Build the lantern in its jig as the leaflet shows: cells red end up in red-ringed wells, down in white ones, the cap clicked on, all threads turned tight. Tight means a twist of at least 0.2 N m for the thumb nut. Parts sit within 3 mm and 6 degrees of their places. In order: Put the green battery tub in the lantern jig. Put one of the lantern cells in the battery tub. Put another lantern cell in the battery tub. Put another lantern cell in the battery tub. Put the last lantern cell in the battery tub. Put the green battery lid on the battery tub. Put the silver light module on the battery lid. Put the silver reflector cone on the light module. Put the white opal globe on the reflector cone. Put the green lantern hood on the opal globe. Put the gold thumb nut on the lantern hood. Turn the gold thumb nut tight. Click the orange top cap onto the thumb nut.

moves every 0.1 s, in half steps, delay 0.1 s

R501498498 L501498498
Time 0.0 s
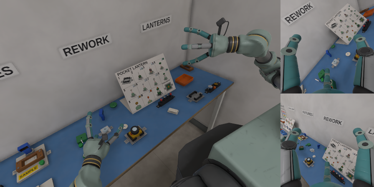C539 R546559394404507528529536588142t500418647i571541647m429541647e653600394 L451620344498507600600510501142t500582647i571459647m429459647e480662241

R510500499498502495500 L499494497496498498500
R522506498499504486500 L495490497489494492500
R537512500497506473500 L490482497480490487500
R548518499496508466500 L485478494472484480500
R555520500495510459500 L481470492468478480500
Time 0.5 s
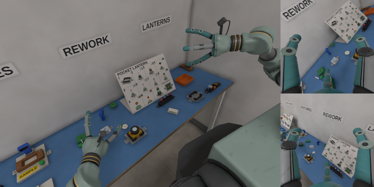C539 R549561394406516531534535587142t500418647i571541647m429541647e656596394 L450618344495515599600505504142t500582647i571459647m429459647e476660241

R557522499494512456500 L480460491466474479500
R559522500493512455500 L480448491466472479500
R560522499493514455500 L482436488466470479500e376380530
R562524500495514454500 L487424486469470478500
R560524499495514454500 L493416483469470478500
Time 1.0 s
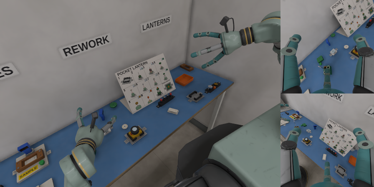C539 R562567394419545537551525582142t500418647i571541647m429541647e663582391 L445610342482540590597493523142t500582647i571459647m429459647e455643244

R559524500497514455500 L502424483470470476500
R559524500497514455500 L508442481469470474500e420332522
R559524500497516455500 L514470483472470471500e447364521
R559524500497516455500 L518496485473470469500e465398522
R559524500497516455500 L521520491475470470500e477430526
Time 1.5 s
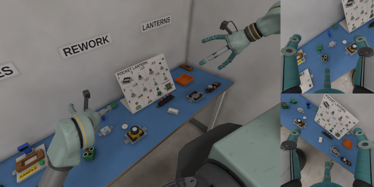C539 R574574395442569543565508575142t500418647i571541647m429541647e665571389 L446599339473562573587484546142t500582647i571459647m429459647e435610250

R557524499499516456500 L521538495475470470500e485444528
R557524499499516456500 L521552500477468471500e489458528
R557524499501516457500 L521562500477468471500e493472530
R553524499501514460500 L520568502478466474500e493484533
R546520500500514466500 L520574502478464477500e497488539
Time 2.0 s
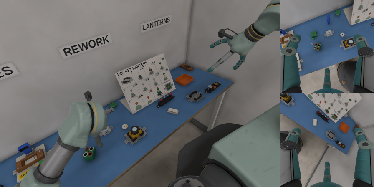C539 R587580395471584547573487568142t500418647i571541647m429541647e664561387 L450609338473579555570477568142t500582647i571459647m429459647e432598256

R532512499500510475500 L519574503479462480500e495492538
L517576502479462480500e499494540
L514568503482466483500e499494538
L512556502484474487500e501492532
L509536500490482492500e501494523
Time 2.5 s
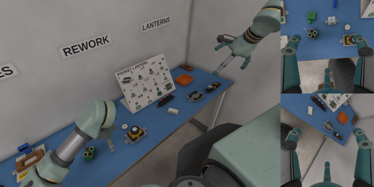C539 R592582395486587548573477564142t500418647i571541647m429541647e664556386 L453625338474590535546480587142t500582647i571459647m429459647e431596263

L505518498
L503504499498496499500
hold
hold
L501498498
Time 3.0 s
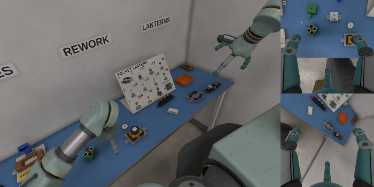C539 R592582395486587548573477564142t500418647i571541647m429541647e664556386 L454629339474592530540482590142t500582647i571459647m429459647e431595266

hold
hold
R502498496 L502496496
R502496496
L502496496
R502496496 L502496496
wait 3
B504498497
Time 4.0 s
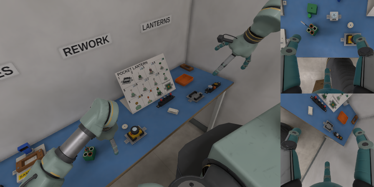C539 R593582395486587548573477564142t500418647i571541647m429541647e664556386 L454629338474592530540482590142t500582647i571459647m429459647e431595266

B512491488
B524482476
B535475466
B543469459
B546466456
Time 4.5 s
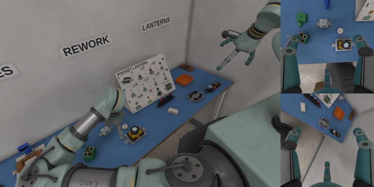C539 R603582406489586549578477558142t500418647i571541647m429541647e672556391 L461628360476592532547482586142t500582647i571459647m429459647e432595286

B546466456
B542469459
B534474466
B523483476
B511492489
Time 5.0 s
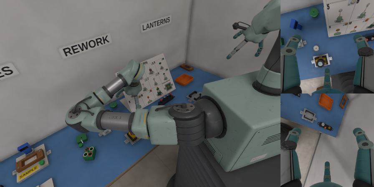C539 R628583429496587550586477546142t500418647i571541647m429541647e693556402 L480629403481592534559483579142t500582647i571459647m429459647e440595333

hold
hold
hold
hold
hold
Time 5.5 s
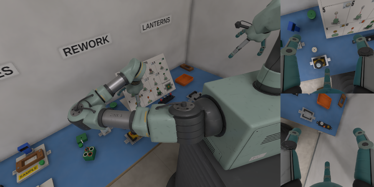C539 R628582427497586550586477545142t500418647i571541647m429541647e696556403 L481629404481592535560482578142t500582647i571459647m429459647e442595339

hold
hold
hold
hold
hold
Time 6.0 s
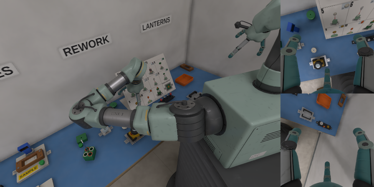C539 R629582429497587550586477545142t500418647i571541647m429541647e696556404 L481629405481592535560482578142t500582647i571459647m429459647e442595339

hold
hold
L484496481498500501500t500497500i498501500m502501500e490486475
L465496461493498502500t500489500i490506500m510506500e486476453
L439494435491496504500t500488500i490506500m510506500
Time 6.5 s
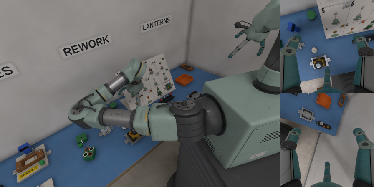C539 R629582429497587550586477545142t500418647i571541647m429541647e696556404 L480629404481592534560483578142t500580647i570460647m430460647e442594339

L423492418488494505500t500490500i490506500m510506500
L411492409488494507500t500493500i491505500m509505500
L406492403489494509500t500494500i490505500m510505500
L406494403490494512500t500495500i490505500m510505500
L406494403492494514500t500494500i491505500m509505500
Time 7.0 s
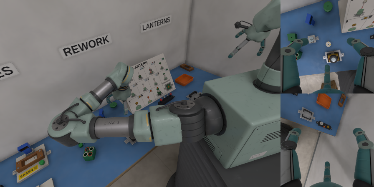C539 R629582429497587550586477545142t500418647i571541647m429541647e696556404 L462628387475593526557492582110t500565647i553469647m447469647e438587317

L406492403494494515500t500493500i491506500m509506500
L407492402494494515500t500492500i490506500m510506500
L407492402492496508500t500492500i490506500m510506500
L406492403490496499500t500492500i490506500m510506500e538456392
L407490408487496486500t500492500i490506500m510506500e537466411
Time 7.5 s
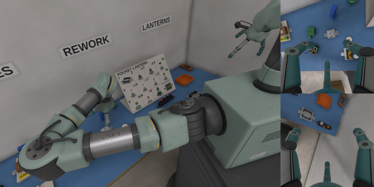C539 R629582429497587550586477545142t500418647i571541647m429541647e696556404 L442627367467592520555502584081t500554647i539477647m461477647e442577290

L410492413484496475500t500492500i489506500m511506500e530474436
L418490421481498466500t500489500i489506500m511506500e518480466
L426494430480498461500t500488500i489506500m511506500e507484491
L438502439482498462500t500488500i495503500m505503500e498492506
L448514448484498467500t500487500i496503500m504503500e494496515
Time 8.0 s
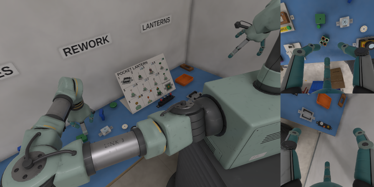C539 R629582429497587550586477545142t500418647i571541647m429541647e696556404 L424626350486599507553501585047t500539647i524486647m476486647e447571277

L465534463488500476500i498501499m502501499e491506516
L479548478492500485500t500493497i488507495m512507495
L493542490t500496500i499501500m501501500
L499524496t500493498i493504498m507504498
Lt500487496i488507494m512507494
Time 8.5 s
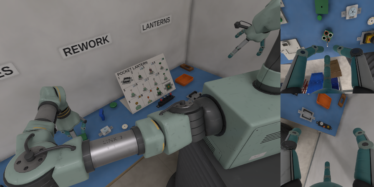C539 R628582429497587550586477545142t500418647i571541647m429541647e696556404 L418634344501600500553500585028t500526646i517490645m483490645e446571279

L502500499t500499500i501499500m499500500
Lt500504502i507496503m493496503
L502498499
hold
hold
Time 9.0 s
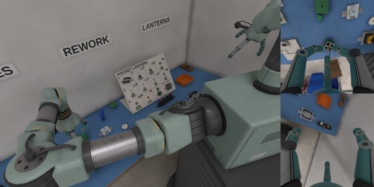C539 R629582429497587550586477545142t500418647i571541647m429541647e696556404 L418635344500600500553500585030t500524646i520489646m480489646e446572279

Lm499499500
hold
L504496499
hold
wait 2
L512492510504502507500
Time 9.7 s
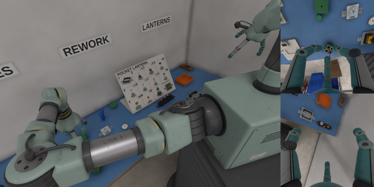C539 R629582429497587550586477545142t500418647i571541647m429541647e696556404 L419635344500600500553500585033t500525647i521488647m479488647e446572279

L523488523510504517500
L534482541513508527500
L543478554518510534500
L551474564518512538500
L555472569520514541500
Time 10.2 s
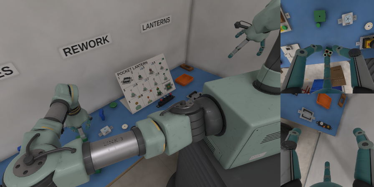C539 R629582429497587550586477545142t500418647i571541647m429541647e696556404 L423632351485599508556502583033t500525647i521488647m479488647e447572277

L562470577522516541500
L566468585522518539500
L569464594521518535500
L574462601519520530500
L574462606517522521500
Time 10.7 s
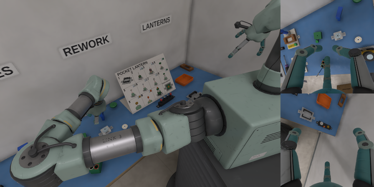C539 R629582429497587550586477545142t500418647i571541647m429541647e696556404 L436626369461588525565507576033t500525647i521488647m479488647e444574283

L576462608515522513500
L576460608513522506500
L576460606512524503500e483546634
L576458606512524503500e492538633
L574458606513524504500e501526629
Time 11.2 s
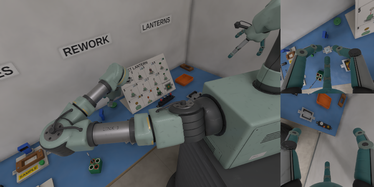C539 R629582429497587550586477545142t500418647i571541647m429541647e696556404 L451618392459582541576505565033t500525647i521488647m479488647e438585308

L574460606513524504500e509514625
L570462600514522502500e515498612
L559468585512518503500e511490588
L545474562510514503500e513484566
L528484535e505488535
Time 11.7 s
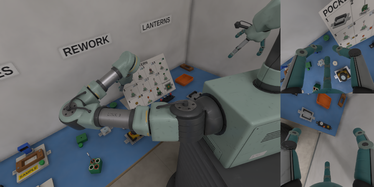C539 R629582429497587550586477545142t500418647i571541647m429541647e696556404 L466611413465577553585502553033t500525647i521488647m479488647e440587332

hold
L505496504
hold
hold
hold
hold
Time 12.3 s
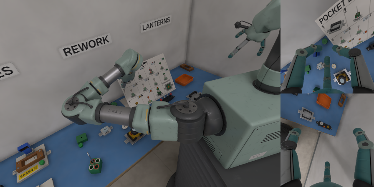C539 R629582429497587550586477545142t500418647i571541647m429541647e696556404 L468609417466576556586501551033t500525647i521488647m479488647e441585337

hold
L499498496
hold
hold
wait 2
B500499503
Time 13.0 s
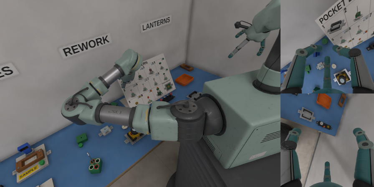C539 R629582429497587550586477545142t500418647i571541647m429541647e696556404 L468609417466576556586501551033t500525647i521488647m479488647e441585336

B500498510
B500495521
B500492532
B501489543
B501488553
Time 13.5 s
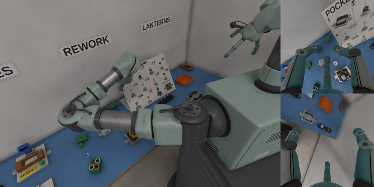C539 R623582432493587550583477551142t500418647i571541647m429541647e693556410 L463610409462576553582501557033t500525647i521488647m479488647e442585329

B501486561
B501484568
B502482574
B502481579
B502480581
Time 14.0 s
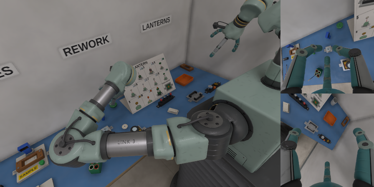C539 R602582441482587547568477570142t500418647i571541647m429541647e676556435 L453609380451576542566501575033t500525647i521488647m479488647e450585299

B502480582
B502481581
B502482578
B501483574
B501484569
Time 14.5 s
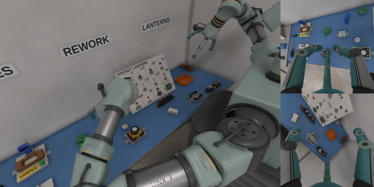C539 R575582445469587539545477586142t500418647i571541647m429541647e648556461 L450609344440576526542501591033t500525647i521488647m479488647e471585265

B501485562
B501487553
B501490543
B500492532
B500495522
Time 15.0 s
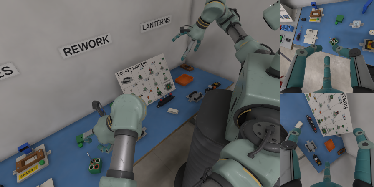C539 R556582443462587532526477594142t500418647i571541647m429541647e620556475 L454609318436576513522501598033t500525647i521488647m479488647e494585243

hold
hold
hold
hold
hold
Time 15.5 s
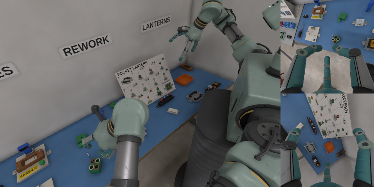C539 R554582443461587531524477594142t500418647i571541647m429541647e618556475 L455609315436576512520501598033t500525647i521488647m479488647e496585241

L494502505498500492500
L481510512496500484500
L464520518495500471500
L454526523494500465500
L448528526493500459500
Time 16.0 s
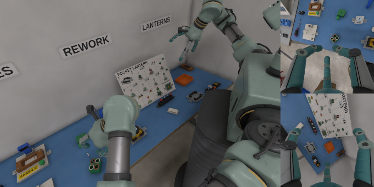C539 R554582443461587531524477594142t500418647i571541647m429541647e618556475 L451612318444582510520501598033t500525647i521488647m479488647e494585244

L446530527492500457500
L447530529494500456500
L447530529494500458500
L447532529493500459500
L446532527493500459500
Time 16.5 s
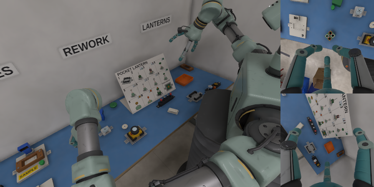C539 R554582443461587531524477594142t500418647i571541647m429541647e618556475 L440619324473596505521500598033t500525647i521488647m479488647e487584258

L448540526493500459500
L454548523493500463500
L468558516496498475500
L482560509497498486500
L494546501
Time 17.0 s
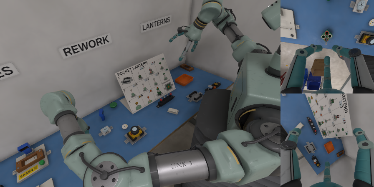C539 R554582443461587531524477594142t500418647i571541647m429541647e618556475 L431630329499600500521500598033t500525647i521488647m479488647e481582278

L499526498
L501508497
L504502498
hold
hold
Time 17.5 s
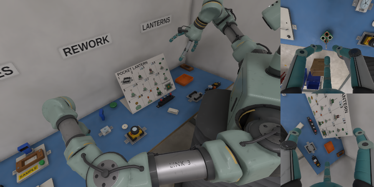C539 R554582443461587531524477594142t500418647i571541647m429541647e618556475 L431635329500600500520500598033t500525647i521488647m479488647e481585280

hold
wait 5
L503514496t500495500i495503500m504503500
L504532494
L503548492t500495500i495503500m504503500
L503550492501502502500t500495500i495503500m505502500
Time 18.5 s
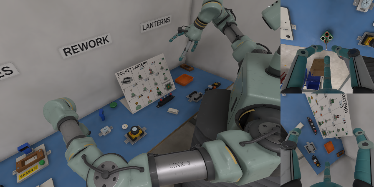C539 R554582443461587531524477594142t500418647i571541647m429541647e618556475 L431637329500600500520500598026t500521647i518490647m481489647e481587279

L502546495t500495500i495503500m505502500e504538500
L503538496t500495500i495503500m505502500
L504530498t500495500i495503500m505503500
L502522499t500495500i495503500m505503500
L502512499500498500500t500495500i495503500m505503500
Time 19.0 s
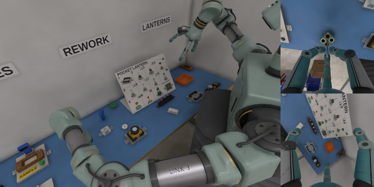C539 R554582443461587531524477594142t500418647i571541647m429541647e618556475 L431647327500600500521500598012t500514647i511494647m488493647e482594278

Lt500495500i494503500m505503500
Lt500495500i495503499m505503499
Lt500499499i497502498m502502498
Lt500493496i490506493m509506494
Lt500487492i483510487m517510488
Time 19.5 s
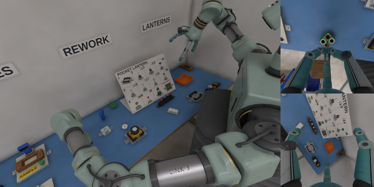C539 R554582443461587531524477594142t500418647i571541647m429541647e618556475 L431648328500600500520500598002t500509648i507496648m492495648e482595278

Lt500484490i479512484m521512485
Li480511486
L504484500i481511486
L506464499m519512486
L516442505
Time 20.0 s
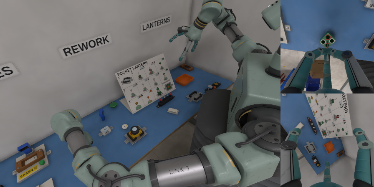C539 R554582443461587531524477594142t500418647i571541647m429541647e618556475 L431648328500600500520500598000t500508646i505497646m493495646e482595278

L537424515500504500500
L557414529500508500500
L574412536500510500500
L583416541500510500500
L586418542500510500500
